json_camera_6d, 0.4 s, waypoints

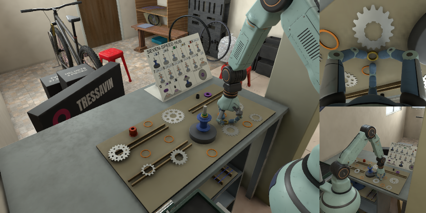R 309 72 999, 4 81 58, -95 -14 26, 30, tips 0 -23 133, 20 12 133, -20 11 133. Base. Camera 1490, -4 -81 -58
{"arm": {"position": [0.309, 0.072, 0.999], "rotation": [-0.296, 0.565, -0.770, -0.954, -0.142, 0.263], "gripper": 0.030, "thumb": [0.000, -0.023, 0.133], "index": [0.020, 0.012, 0.133], "middle": [-0.020, 0.011, 0.133]}, "base": [0.000, 0.000, 0.000]}

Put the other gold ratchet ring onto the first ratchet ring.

{"arm": {"position": [0.310, 0.076, 1.003], "rotation": [-0.296, 0.566, -0.770, -0.954, -0.142, 0.262], "gripper": 0.030, "thumb": [0.000, -0.022, 0.133], "index": [0.019, 0.011, 0.132], "middle": [-0.019, 0.011, 0.132]}, "base": [0.000, 0.000, 0.000]}
